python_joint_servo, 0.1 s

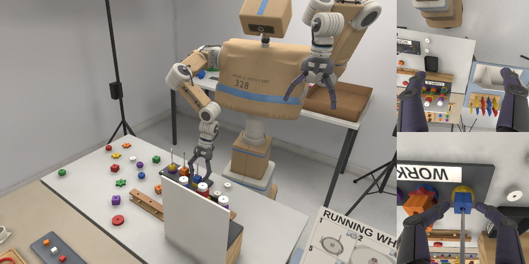R joints 89 4 -126 93 -58 -21 100, 413 -133 854, 31 -6 -95, 18 98 0, 43, tips 0 -30 146, 0 29 147. L joints 157 15 -136 87 -78 62 53, 376 251 1284, 3 0 -100, -1 100 0, 126, tips 0 75 146, 0 -74 147. Torso joints 575. Base. Camera 1281 289 1630, -78 -38 -49, -44 90 1
right.servo_j([1.559, 0.067, -2.191, 1.620, -1.005, -0.366, 1.737])
right.gripper.move(0.043)
right.move_thumb(0.000, -0.030, 0.146)
right.move_index(0.000, 0.029, 0.147)
left.servo_j([2.736, 0.256, -2.374, 1.514, -1.353, 1.078, 0.919])
left.gripper.move(0.126)
left.move_thumb(0.000, 0.075, 0.146)
left.move_index(0.000, -0.074, 0.147)
torso.move(0.575)
base.move(0.000, 0.000, 0.000)

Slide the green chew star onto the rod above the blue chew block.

right.servo_j([1.604, 0.082, -2.160, 1.669, -1.045, -0.345, 1.765])
right.gripper.move(0.046)
right.move_thumb(0.000, -0.032, 0.146)
right.move_index(0.000, 0.031, 0.146)
